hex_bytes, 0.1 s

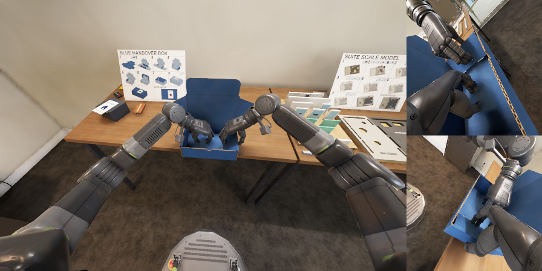R 127 474 386, 7 100 -1, -99 7 12, 47, tips 15 15 124, 23 78 125, 6 76 124, -10 41 63, -21 39 57. L -6 509 425, 0 99 15, -100 1 -8, 26, tips 15 -27 123, 23 -66 124, 6 -68 125, -9 -40 62, -21 -39 56. Base. Head 4 43. Camera 1327, 0 74 67, 100 1 0

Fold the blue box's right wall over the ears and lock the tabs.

7FA7FA812800800800823800800800800800800800800800800800800800800800800800800800800800B86800800800800800800800800800800800800800800800800800800800800
